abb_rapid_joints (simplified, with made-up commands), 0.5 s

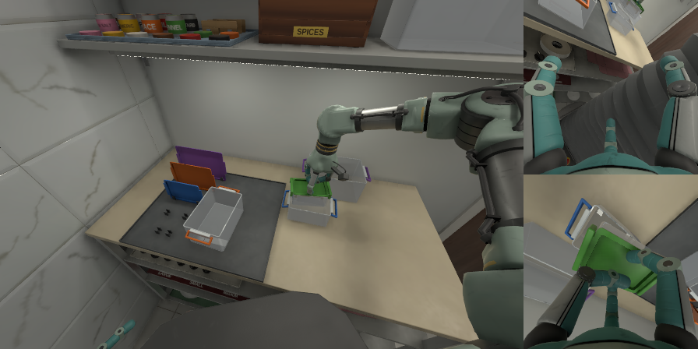R joints 109 41 -124 92 128 -82 -8, 534 -276 169, 0 0 -100, 26 97 0, 42, tips 0 21 119, 27 19 145, -27 19 145. L joints -58 25 31 138 -90 67 -118, 182 218 112, 52 -79 -32, -9 -43 90, 142, tips 0 82 147, 71 -41 147, -71 -41 147. Torso joints 456. Base. Camera 106 -14 639, 73 -12 -67, -17 -99 0
T_ROB_R: MoveAbsJ [108.8,40.9,-123.8,91.6,127.7,-81.5,-7.7], v10, fine, tool0;
T_ROB_R: g_MoveTo 41.9;
T_ROB_R: Set_thumb [0.0,21.4,119.4];
T_ROB_R: Set_index [27.0,18.5,144.7];
T_ROB_R: Set_middle [-26.6,19.0,144.9];
T_ROB_L: MoveAbsJ [-57.8,25.5,30.9,137.9,-89.7,67.0,-117.8], v10, fine, tool0;
T_ROB_L: g_MoveTo 142.1;
T_ROB_L: Set_thumb [0.0,82.0,146.6];
T_ROB_L: Set_index [71.1,-41.1,146.5];
T_ROB_L: Set_middle [-71.1,-41.1,146.5];
Set_torso [455.9];
Set_base [0.0,0.0,0.0];

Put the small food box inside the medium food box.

T_ROB_R: MoveAbsJ [106.8,42.9,-123.1,89.9,126.1,-81.3,-1.9], v50, fine, tool0;
T_ROB_R: g_MoveTo 73.1;
T_ROB_R: Set_thumb [0.0,21.3,119.4];
T_ROB_R: Set_index [51.9,20.9,146.7];
T_ROB_R: Set_middle [-51.6,22.3,146.9];
T_ROB_L: MoveAbsJ [-57.8,25.4,30.8,137.7,-89.7,67.0,-118.0], v10, fine, tool0;
Set_torso [456.8];
Set_base [0.0,-0.2,0.0];
